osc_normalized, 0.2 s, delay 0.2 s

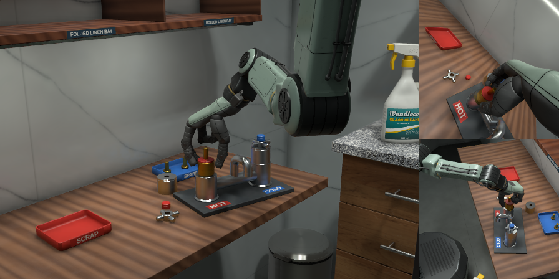R 471 -297 113, 0 0 -100, 100 7 0, 46, tips 20 23 149, 31 89 150, 8 89 150, -13 48 80. Camera -122 720 517, 48 -83 -29, -87 -49 -1

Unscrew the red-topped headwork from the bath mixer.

[0.002, -0.003, 0.001, 0.000, 0.011, -0.347, 0.19, 0.000, 0.000, 0.000, 0.000, 0.000, 0.000, 0.000, 0.000, 0.000, 0.000, 0.000, 0.000]
